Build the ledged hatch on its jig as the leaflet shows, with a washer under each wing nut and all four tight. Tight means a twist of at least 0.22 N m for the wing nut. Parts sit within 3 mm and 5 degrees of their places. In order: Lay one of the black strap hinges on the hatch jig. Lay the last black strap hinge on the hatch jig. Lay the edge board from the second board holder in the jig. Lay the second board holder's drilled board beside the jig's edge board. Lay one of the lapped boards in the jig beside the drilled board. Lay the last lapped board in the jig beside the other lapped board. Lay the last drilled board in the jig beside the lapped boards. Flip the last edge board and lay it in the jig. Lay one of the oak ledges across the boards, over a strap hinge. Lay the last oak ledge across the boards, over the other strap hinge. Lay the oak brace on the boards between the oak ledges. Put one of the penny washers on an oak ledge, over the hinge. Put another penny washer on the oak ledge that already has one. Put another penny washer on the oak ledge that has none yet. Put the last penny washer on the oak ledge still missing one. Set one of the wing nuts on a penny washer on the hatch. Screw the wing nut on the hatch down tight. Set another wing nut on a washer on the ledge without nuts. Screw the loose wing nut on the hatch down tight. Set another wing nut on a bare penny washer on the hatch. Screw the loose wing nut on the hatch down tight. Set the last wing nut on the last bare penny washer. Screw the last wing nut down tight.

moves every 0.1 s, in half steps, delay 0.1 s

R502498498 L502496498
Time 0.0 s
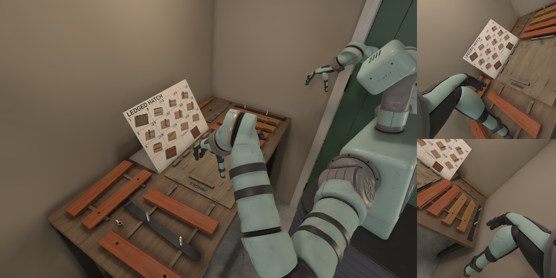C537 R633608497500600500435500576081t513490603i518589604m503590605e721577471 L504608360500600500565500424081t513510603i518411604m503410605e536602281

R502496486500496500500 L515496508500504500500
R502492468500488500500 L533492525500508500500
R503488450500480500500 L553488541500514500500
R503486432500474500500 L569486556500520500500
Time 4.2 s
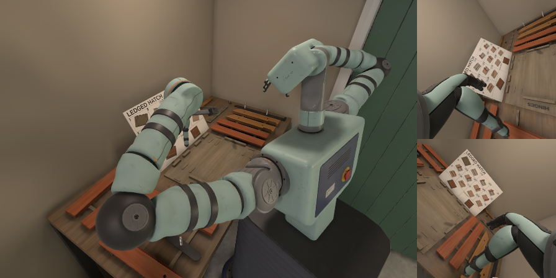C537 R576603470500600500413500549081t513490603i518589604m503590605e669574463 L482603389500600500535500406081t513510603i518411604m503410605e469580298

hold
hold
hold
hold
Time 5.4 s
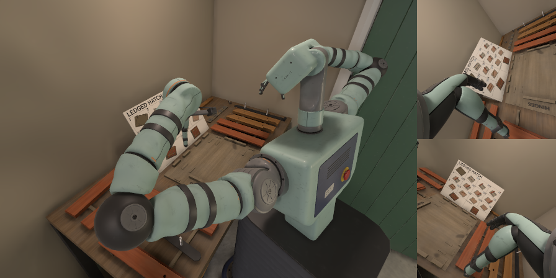C537 R570603463487595472419507558081t513490603i518589604m503590605e668575465 L481603389500600500535500406081t513510603i518411604m503410605e469580298

R455476462421534520500
R452468465409540518500
R451460475399546515500
R449452489389550511500
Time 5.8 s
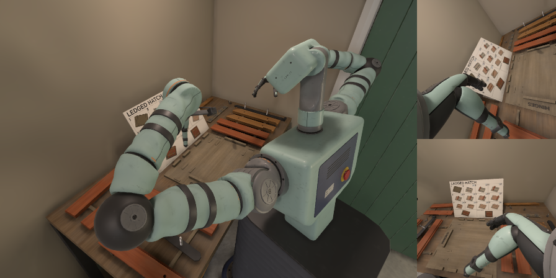C537 R559597454462561430433534566081t513490603i518589604m503590605e665576469 L481603389500600500535500406081t513510603i518411604m503410605e469580298

R447446505378554508500
R448448527368556502500
R449456550359556495500
R452470572350558492500
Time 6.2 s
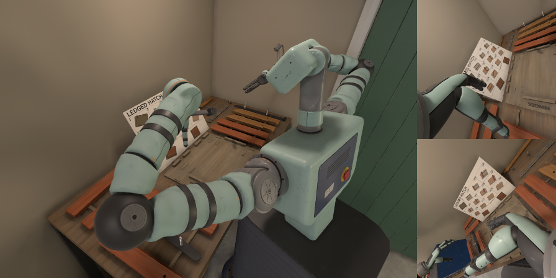C537 R546584455430489429453582533081t513490603i518589604m503590605e661579474 L481603389500600500535500406081t513510603i518411604m503410605e469580298

R458492589346558487500
R464514602341558485500
R473542607336560486500
R484570605338560486500
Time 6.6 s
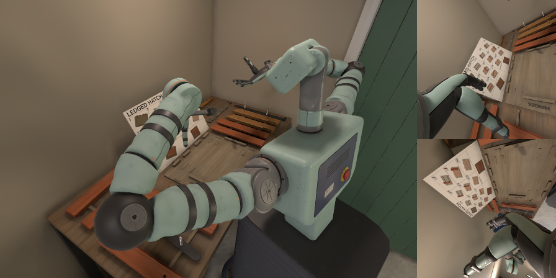C537 R535581477411456509458575448081t513490603i518589604m503590605e657583479 L481603389500600500535500406081t513510603i518411604m503410605e469580298

R495590598338562488500
R507604586344566491500
R521610569353572494500
R533602553365576496500e485512510
